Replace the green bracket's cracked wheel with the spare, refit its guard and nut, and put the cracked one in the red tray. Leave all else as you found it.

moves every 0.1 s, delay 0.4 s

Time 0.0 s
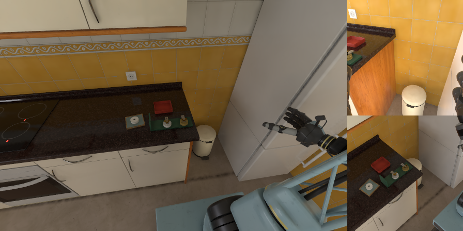C545 R634635373456521588590504544152t500408676i530590678m500590678r470590678e607525279

hold
Ri500503499r500503499
Ri500513494r500513494
Ri500520490r500520490
Ri500528483r500528483
Ri500522485r500522485
Ri500512491r500512491
Ri500506495r500506495
Ri500503497r500503497
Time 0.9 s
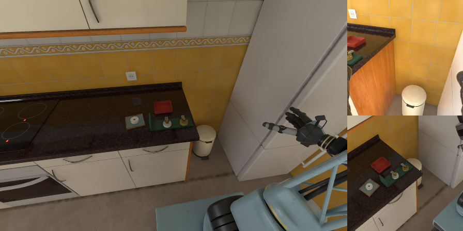C545 R634635373456521588590504544152t500408676i530606671m500590678r470606671e606525279

hold
R494499502497500499500t500504500i500502498m500497500r500502498
R484498506492501497500t500507500m500493500
R472496512487503495500t500510500m500490500e458477499
R462496516483504494500t500510500m500490500e444473498
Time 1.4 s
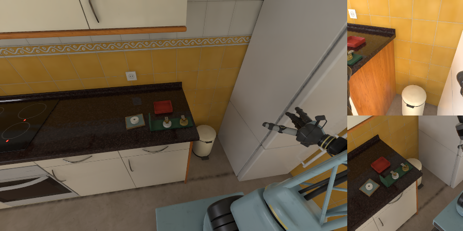C545 R634635373456521588590504544152t500407676i530623659m500590678r470623659e606525279

R457498518481506493500t500510499m500490499e435473499
R453499520481508492500t500508499m500490499
R450500521482509492500t500507500m500489500
R449502522484511493500t500506500m500489500
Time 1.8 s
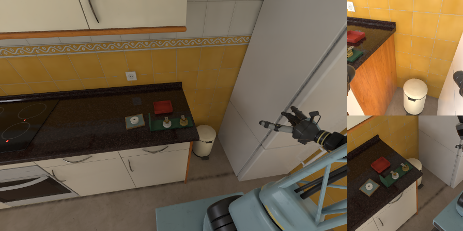C545 R628634376459531586591506542145t500414676i530622660m500583679r470622660e597520279

R449505522486512494500t500507500m500489500
R448506521488513494500t500507500m500489500
R448507521490513495500t500508500m500489500
R448507521492513496500t500508499m500489500
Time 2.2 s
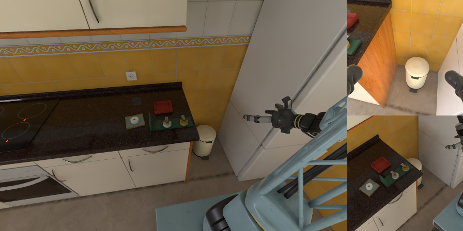C545 R610634384471556578595507530122t500425676i530622660m500570678r470622660e571510279

R448508520494513497500t500509500m500495500
R448507518495513497500t500509500m500495500
R447508517496513498500t500509500m500496500
R447507517497513499500t500509500m500496500
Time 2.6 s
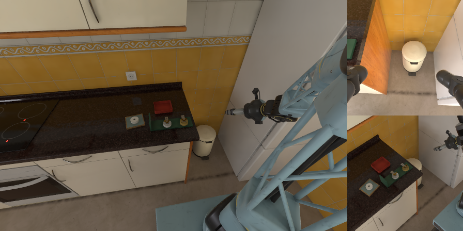C545 R589637394489571570599504511101t500432676i530622660m500556678r470622660e552507276

R447508515498513500500t500509500
R446507513498512501500t500503500i500502498m500490499r500502498
R446506513499512501500i500503497m500499500r500503497
R446507512499513501500t500502500e510506534
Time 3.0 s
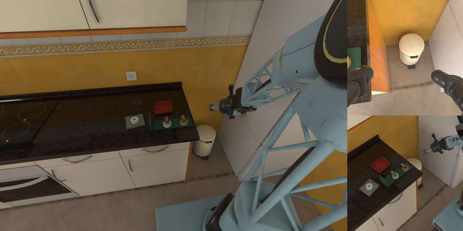C545 R567641402505576564600501492084t500442676i530622660m500549678r470622660e546506277

R446508511498514502500t500506499i500503498m500495499r500503497
R447509510498514502500t500515498i500499500m500480496r500499500
R449511509498513502500t500501500i500503497m500502500r500504497
R454511508498513501500t500498500
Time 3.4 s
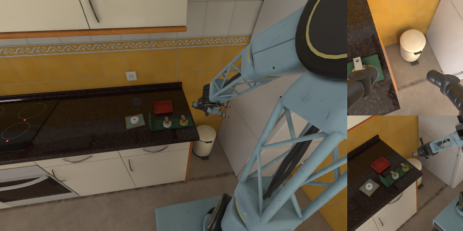C545 R545644408516578560596501473071t500448676i530621660m500542678r470621660e547508286

R462511507498512500500r500505496
R472509506498509499500m500506501r500505496
R482507504498506500500r500503497
R492503501499503500500
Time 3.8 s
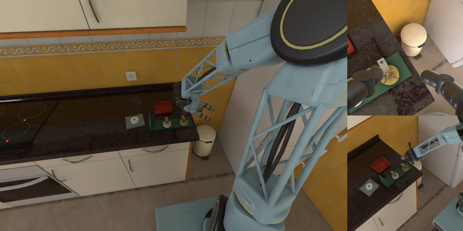C545 R523648412526580553589502454053t500457675i530621660m500533676r470618663e550513304

hold
Rr500503497
hold
hold
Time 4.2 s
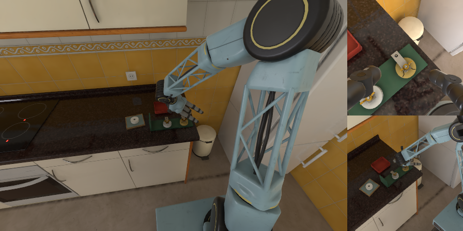C545 R511652415534582546581500441071t500452675i530624657m500546678r470623658e548519319

R503503502497502503500
R507508503493505506500
R512514504488509510500
R514518504485512513500
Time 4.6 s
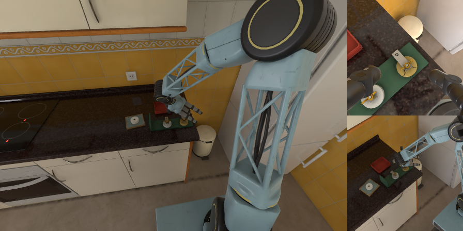C545 R510652415534582546581500441072t500452675i530624657m500546678r470622659e547519320

R516521505483513516500
R518524506483514518500
R518524505485513518500
R515523504487511516500
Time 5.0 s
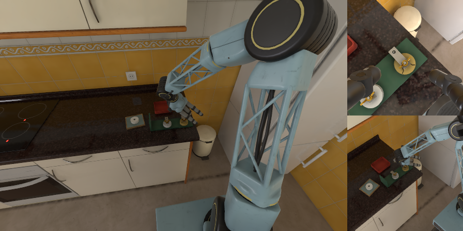C545 R512656415530588536576500435072t500452675i530624657m500546678r470622659e552521324

R510519502491508512500
R507515502494505508500
R504509500
R501503500
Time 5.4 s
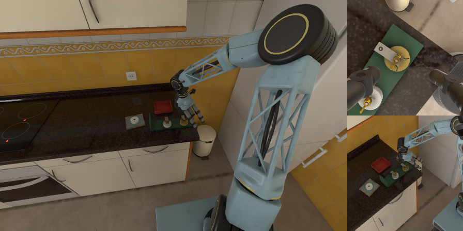C545 R519665416512599510561501421072t500452675i530624657m500546678r470622659e567530333

hold
hold
R499506499499501500500
R498512498
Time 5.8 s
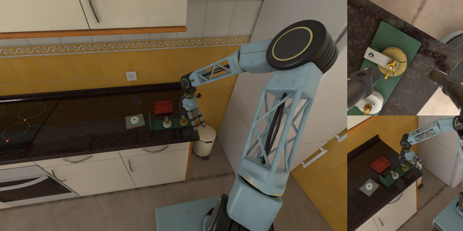C545 R522672417500600500555500416072t500452675i530624657m500546678r470622659e577537338

R498515499
R498513499
R496508497
R493503494
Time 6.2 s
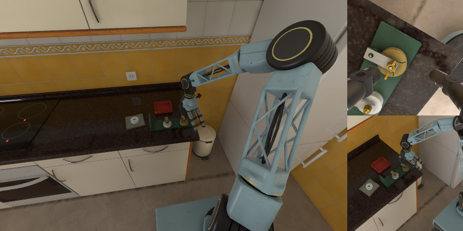C545 R521672417500600500554500416072t500452675i530624657m500546678r470622659e577538339

R493500491
R495500490
R497500489
R499500487
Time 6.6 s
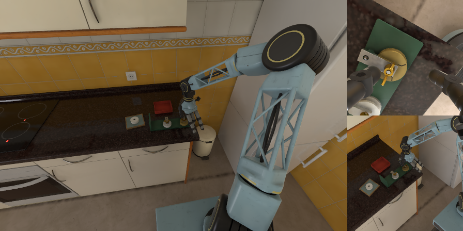C545 R520678416500600499554500416072t500452675i530624657m500546678r470622659e577540342

R503500486t500501501
R507500487t500502501
R511500489
R513499492t500504500
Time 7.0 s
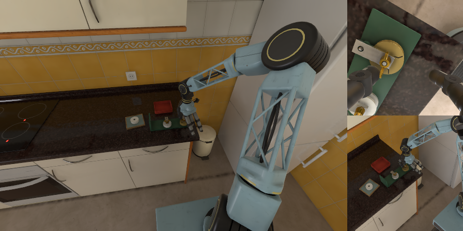C545 R518678412500600500554500416073t500450675i530624657m500546678r470622659e575538340

R516500496
R517500501t500504500
R516500507t500504500
R513500511
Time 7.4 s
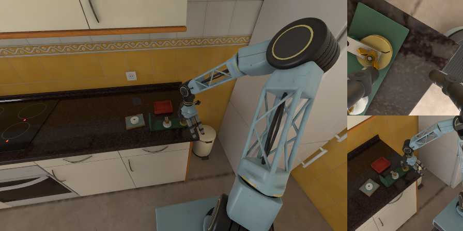C545 R520678407500600500554500416075t500449676i530624657m500546678r470622659e576535337

R509500514t500502499
R504500516
R499499517t500499500
R494500515t500497500
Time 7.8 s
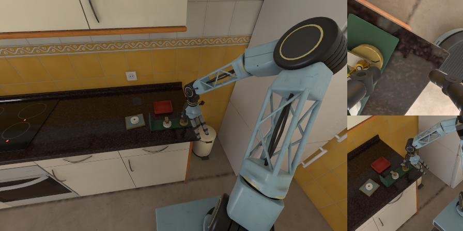C545 R526678407500600500554500416071t500452676i530624657m500546678r470622659e580535335

R489500512t500495500
R485500509t500494500
R483499504t500493500
R482500499
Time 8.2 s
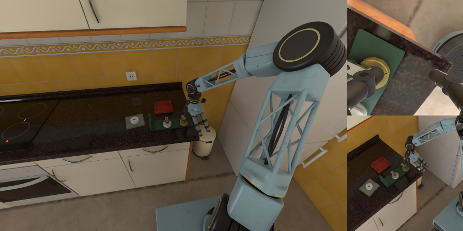C545 R529678413500600499554500416067t500456675i530624657m500546678r470622659e581538338

R484500493t500495501
R486500489
R491499486
R496499484
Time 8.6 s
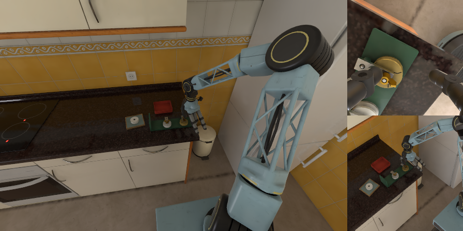C545 R524678417500600499554499416070t500453675i530624657m500546678r470622659e579540341

R502500484t500501500
R506500484t500503500
R511500487
R514500491t500505500
